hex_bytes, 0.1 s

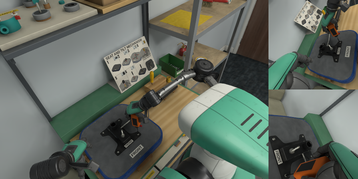R -55 770 569, 5 99 14, -97 1 23, 34, tips 23 19 124, 20 69 126, 3 68 125, -12 66 120, -28 86 110. L -223 609 273, 0 100 1, -2 1 -100, 96, tips 15 12 123, 21 -106 124, 4 -106 125, -13 -107 122, -28 -104 102. Base. Camera 1027, -5 69 72, 100 8 0

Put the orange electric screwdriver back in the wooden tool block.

80A7FB7F07DE808778CE2800800800800800800800800800800800800800800800800800800800800800000800800800800800800800800800800800800800800800800800800
